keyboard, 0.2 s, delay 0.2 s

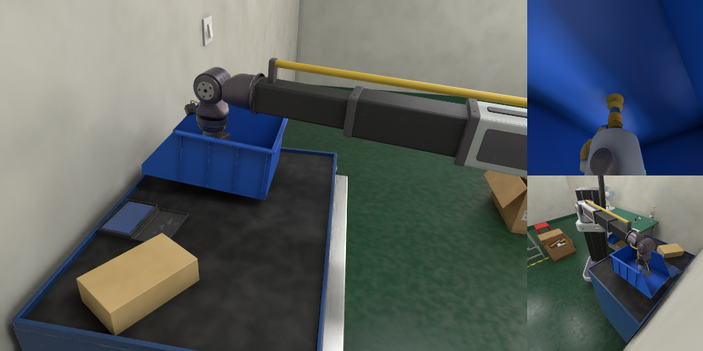R -113 464 857, -7 100 3, 59 1 81, 0. Camera 510, 1 50 87, 100 -2 0

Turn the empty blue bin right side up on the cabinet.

> f2 l1
